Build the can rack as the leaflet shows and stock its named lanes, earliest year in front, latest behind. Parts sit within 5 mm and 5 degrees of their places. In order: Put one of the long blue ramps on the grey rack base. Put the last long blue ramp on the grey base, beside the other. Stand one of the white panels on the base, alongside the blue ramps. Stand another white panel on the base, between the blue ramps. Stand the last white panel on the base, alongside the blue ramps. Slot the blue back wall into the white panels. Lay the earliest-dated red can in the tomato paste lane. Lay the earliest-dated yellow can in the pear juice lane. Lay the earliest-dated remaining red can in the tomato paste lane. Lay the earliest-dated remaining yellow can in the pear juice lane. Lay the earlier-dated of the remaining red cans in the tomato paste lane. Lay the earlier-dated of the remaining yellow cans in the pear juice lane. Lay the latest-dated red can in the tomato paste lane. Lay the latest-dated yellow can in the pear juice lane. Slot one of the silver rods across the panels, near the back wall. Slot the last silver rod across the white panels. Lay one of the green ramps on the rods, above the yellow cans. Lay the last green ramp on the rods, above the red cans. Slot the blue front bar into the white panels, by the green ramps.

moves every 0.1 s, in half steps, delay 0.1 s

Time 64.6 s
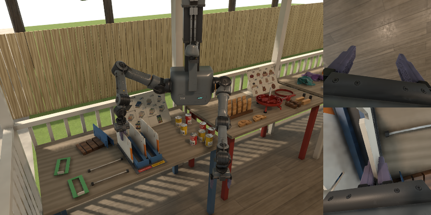C527 R424739598500600500413500450010e419631664 L579782525500600500600500498094e598721613

R500506498
R500506500500500500518
R500504500
R500502500
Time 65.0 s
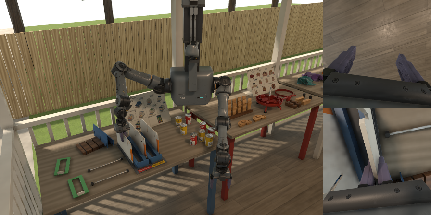C527 R424740598500600500413500450010e419632663 L579782525500600500600500498094e598721613

hold
hold
hold
hold
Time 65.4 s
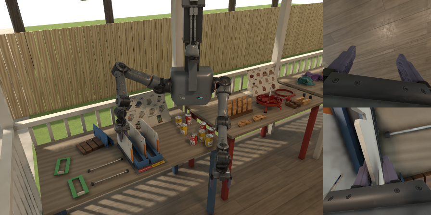C527 R424740598500600500413500450028e419632663 L579782525500600500600500498094e598721613

hold
R500486500
R500468500
R500450500
R498438500
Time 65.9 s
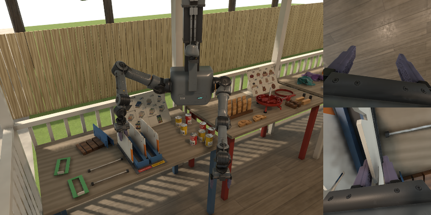C527 R424737598500600500413500450028e419631664 L579782525500600500600500498094e598721613

R490432507
R481434515
R458446533500496502500
R433464553498492502500
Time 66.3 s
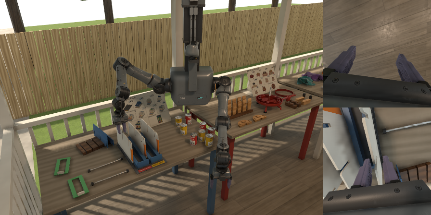C527 R422723600500600500413500450028e422625670 L579782525500600500600500498094e598721613

R416488566498492502500
R411512570500492502500
R410530568498492504500
R412542566498492504500
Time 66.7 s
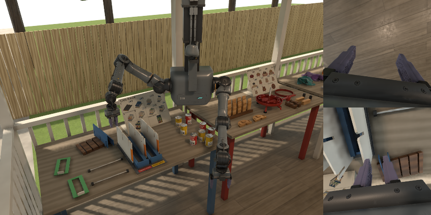C527 R405719613498600498417498445028e421624684 L579782525500600500600500498094e598721613

R414550568498492502500
R416552564498492504500
R424550559498492504500
R433546553498494502500
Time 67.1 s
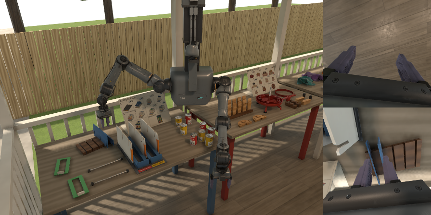C527 R386730628496600496420495440028e418628692 L579782525500600500600500498094e598721613

R450534537500496502500
R468520524500498502500
R483510511
hold
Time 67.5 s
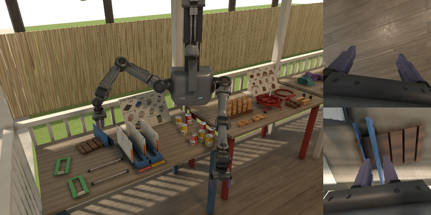C527 R375738637496600496423494437028e417631694 L579782525500600500600500498094e598721613

hold
R502498500
R500502500
R500516500
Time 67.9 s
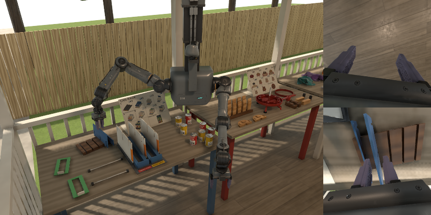C527 R374738637495600496423494437028e417631694 L579782525500600500600500498094e598721613

R502530500500498502500
R502540498
R502546500
R500546500
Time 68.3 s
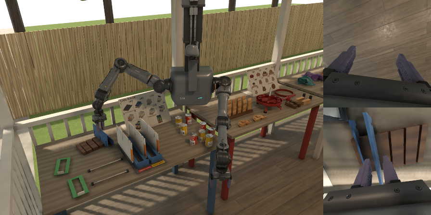C527 R374744637495600496423493436028e415634693 L579782525500600500600500498094e598721613

R500544500
R500538500
R500530500500500500472
R498516500
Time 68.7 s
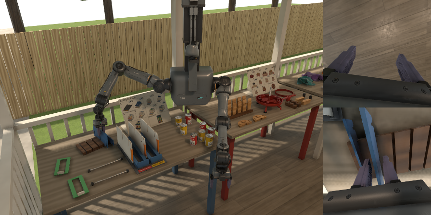C527 R374753637495600496423493436028e412639691 L579782525500600500600500498094e598721613

R498506500
hold
hold
hold
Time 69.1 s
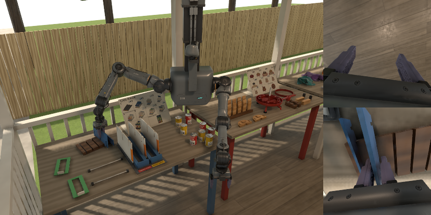C527 R374756637495600496423493436013e411641691 L579782525500600500600500498094e598721613

hold
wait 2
R500482500
R502464500
R508446499500508500500
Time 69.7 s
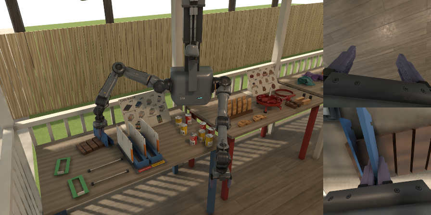C527 R374755637495600496423493436010e412640691 L579782525500600500600500498094e598721613

R518430501500518500500
R528410500500526498500
R536394498500534498500e532456532
R538386497500538498500
